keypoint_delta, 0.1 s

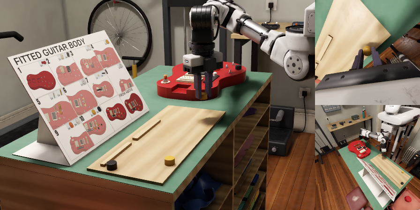R 120 368 1159, 0 100 -1, 88 0 48, 24. Base. Camera 1335, -2 32 95, 100 5 0

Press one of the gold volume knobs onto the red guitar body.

R519497553509501505494500497 B500500500
